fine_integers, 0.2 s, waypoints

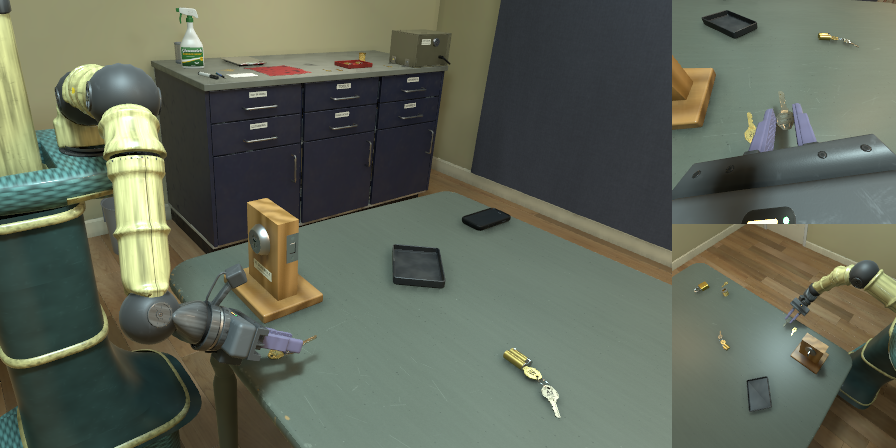R 174 -613 61, 86 -17 -47, -3 -96 28, 25. Camera -164 -1150 581, 55 71 -44, 80 -60 5
17370,-61316,6080,24873,1671,14406,2468

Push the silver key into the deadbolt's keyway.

16918,-59657,7575,23452,3365,14425,1686
